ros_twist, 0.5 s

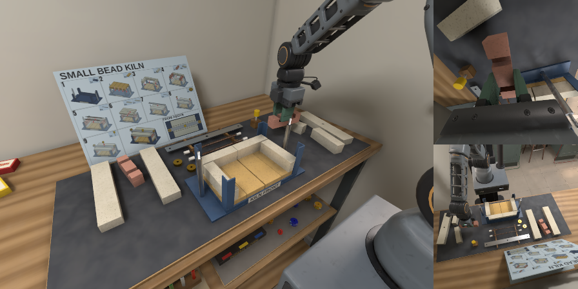R 506 -142 111, 0 0 -100, -99 13 0, 29. Base. Camera 109 361 410, 70 -43 -57, -53 -85 -1

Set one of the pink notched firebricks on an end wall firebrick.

twist: {linear: {x: -0.076, y: 0.084, z: 0.182}, angular: {x: -0.01, y: 0.00, z: 1.11}}
gripper: {position: 0.015}
cmd_vel: {linear: {x: 0.000, y: 0.000}, angular: {z: 0.000}}
